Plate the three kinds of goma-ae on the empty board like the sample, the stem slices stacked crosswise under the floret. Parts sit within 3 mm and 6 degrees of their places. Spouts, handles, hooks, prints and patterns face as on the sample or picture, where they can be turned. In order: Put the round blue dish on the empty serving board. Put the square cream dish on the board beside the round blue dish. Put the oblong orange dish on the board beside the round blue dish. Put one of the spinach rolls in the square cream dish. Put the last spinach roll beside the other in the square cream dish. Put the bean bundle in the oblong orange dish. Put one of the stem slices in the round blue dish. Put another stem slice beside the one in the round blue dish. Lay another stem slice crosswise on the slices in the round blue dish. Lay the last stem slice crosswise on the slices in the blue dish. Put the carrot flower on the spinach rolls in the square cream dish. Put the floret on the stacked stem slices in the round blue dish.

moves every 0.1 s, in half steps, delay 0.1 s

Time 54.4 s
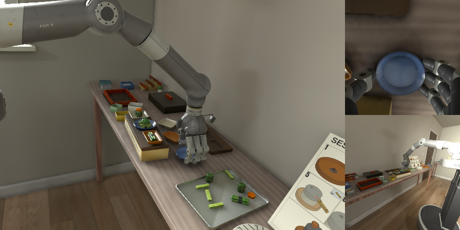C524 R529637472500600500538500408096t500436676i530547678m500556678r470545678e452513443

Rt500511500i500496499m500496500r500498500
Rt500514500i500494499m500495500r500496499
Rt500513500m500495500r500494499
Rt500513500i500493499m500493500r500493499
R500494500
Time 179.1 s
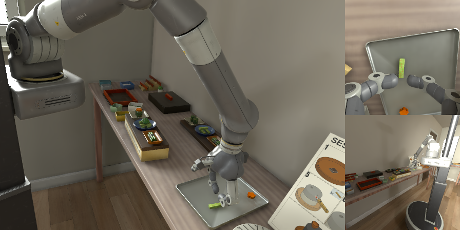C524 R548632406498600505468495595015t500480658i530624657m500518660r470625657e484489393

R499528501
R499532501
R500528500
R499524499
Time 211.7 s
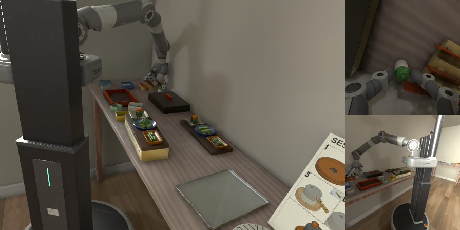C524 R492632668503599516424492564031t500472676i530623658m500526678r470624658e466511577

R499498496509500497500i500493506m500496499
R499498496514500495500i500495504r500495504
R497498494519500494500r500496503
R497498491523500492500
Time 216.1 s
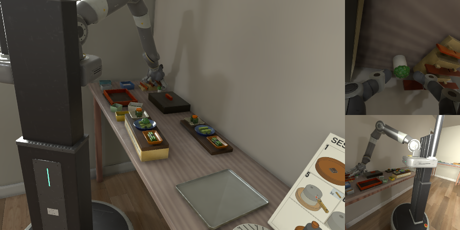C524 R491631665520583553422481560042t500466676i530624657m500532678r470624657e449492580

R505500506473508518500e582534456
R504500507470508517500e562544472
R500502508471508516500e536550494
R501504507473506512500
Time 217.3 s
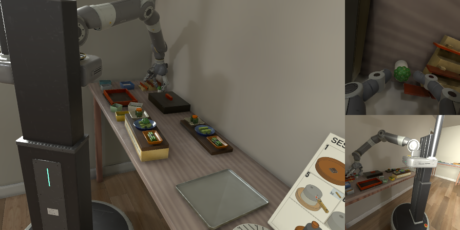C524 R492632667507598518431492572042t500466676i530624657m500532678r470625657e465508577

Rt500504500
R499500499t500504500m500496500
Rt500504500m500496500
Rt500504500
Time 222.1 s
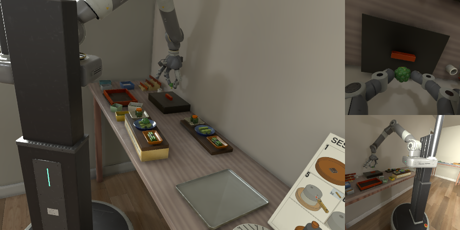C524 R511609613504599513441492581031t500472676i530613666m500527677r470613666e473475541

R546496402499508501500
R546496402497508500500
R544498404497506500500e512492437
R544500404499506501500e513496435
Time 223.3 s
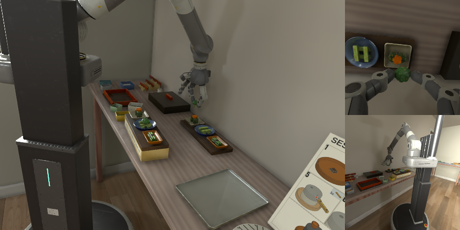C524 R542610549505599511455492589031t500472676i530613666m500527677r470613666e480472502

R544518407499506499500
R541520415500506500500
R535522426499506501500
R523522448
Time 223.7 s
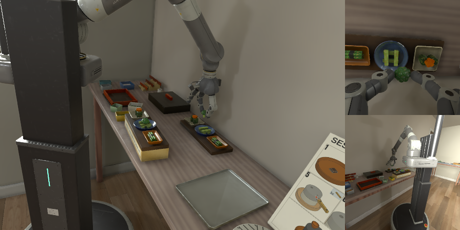C524 R551614529505599510459493591031t500472676i530613666m500527677r470613666e483477491

R515518472
R505510487
R502502496
hold
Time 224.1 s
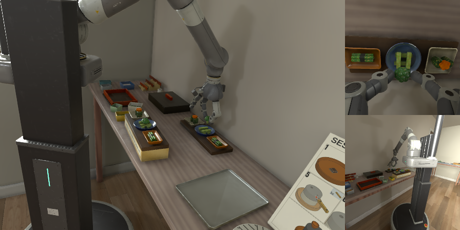C524 R554618523505599510460493591031t500472676i530613666m500527677r470613666e485480488

hold
hold
hold
R493512504501500499500
R487526507
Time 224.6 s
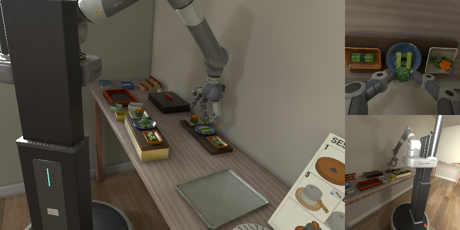C524 R554618523505599510460493591031t500472676i530613666m500527677r470613666e485480488

R490534504
R497534503
R499532501
R500526500
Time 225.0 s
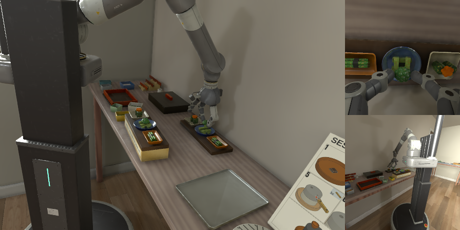C524 R552624524505599510459493591031t500472676i530613666m500527677r470613666e487483489

R499518499
R500512500
hold
hold
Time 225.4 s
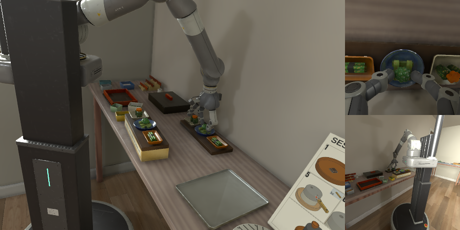C524 R552629524506599510460493591031t500472676i530613666m500527677r470613666e488486489

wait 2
Rt500501500m500499500
Rt500500501m500499500
Rt500498500m500502500
Rt500497500m500503500
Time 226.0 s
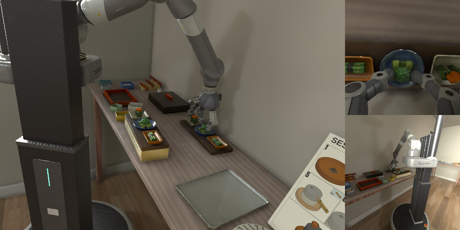C524 R552629524506599510459493591032t500471676i530613666m500527678r470613666e488486489

Rt500496500m500504500
Rt500496500i500502499r500502499
Ri500507495m500502500r500507495
Ri500509494r500509493
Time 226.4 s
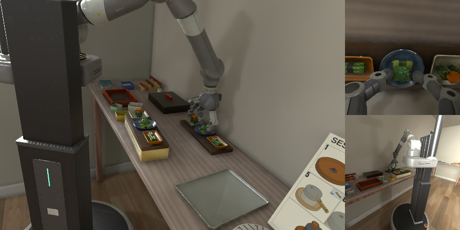C524 R552629524506599510459493591040t500468676i530614665m500531678r470614665e488486489

Ri500508494m500501500r500508493
R500498500i500506495r500506495
R500492500
R500486500r500502498
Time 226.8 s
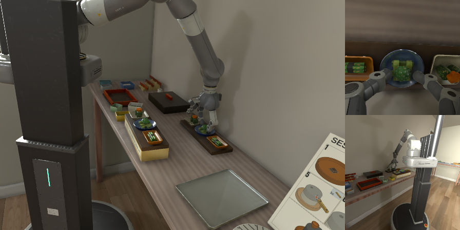C524 R552629524506599510459493591042t500466676i530624658m500531678r470623658e488486489

R500478500i500502498
R500472500e489482494
R499470499e488482493
R499474499r500501500e489484494
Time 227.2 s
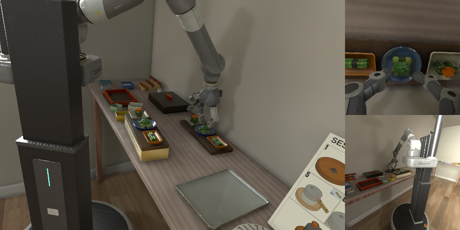C524 R552624524506599510459493591042t500466676i530623659m500532678r470624657e487483488

R500480500e493488498
Re497494500
hold
hold
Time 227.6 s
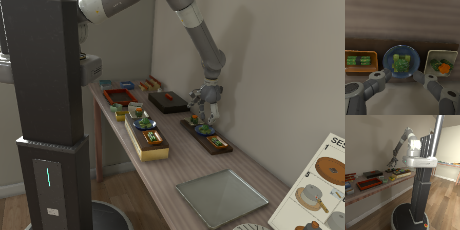C524 R552620524506599510459493591042t500466676i530623659m500532678r470625657e485481488

hold
R497476500t500492500m500508501
R492448497t500483500m500517501
R475424488t500476500m500524500
R460418480t500472500m500527500
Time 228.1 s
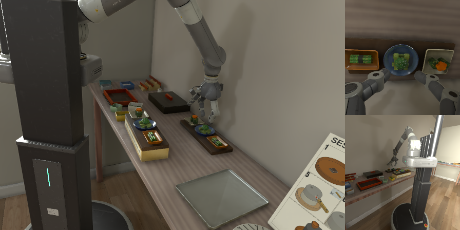C524 R551615524506599510460493591053t500461676i530623659m500538679r470625657e482477487

R462434480t500474499m500528499e448440503
R471458486t500470499m500529499e463458516
R485482495t500469499m500525500
Rt500480501m500517500
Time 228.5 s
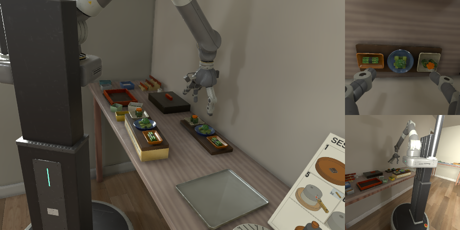C524 R543601520506599510459493591116t500431676i530623659m500571679r470625657e472465488

R500500497m500511500
Rt500497501
Rt500496499
hold
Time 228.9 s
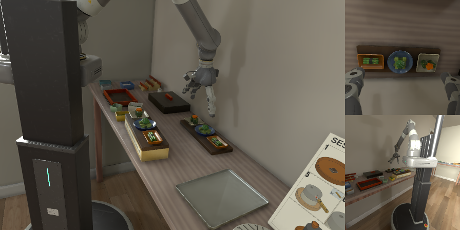C524 R543600520506599510459493591152t500411677i530623659m500590678r470625657e471464488

hold
hold
hold
hold
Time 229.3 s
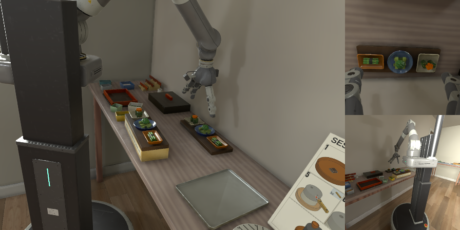C524 R543600520506599510459493591152t500408676i530623659m500591678r470625657e471464488

hold
hold
hold
hold
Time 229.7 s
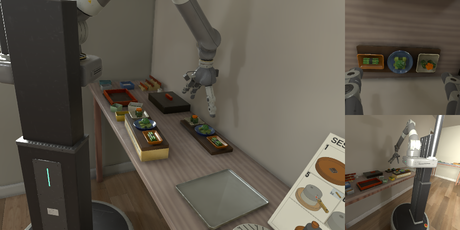C524 R543600520506599510459493591152t500408676i530623659m500591678r470625657e471464488

hold
hold
hold
hold
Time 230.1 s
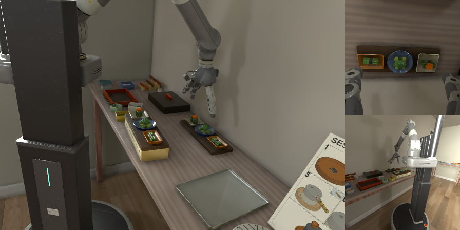C524 R543600520506599510459493591152t500408676i530623659m500591678r470625657e471464488

done
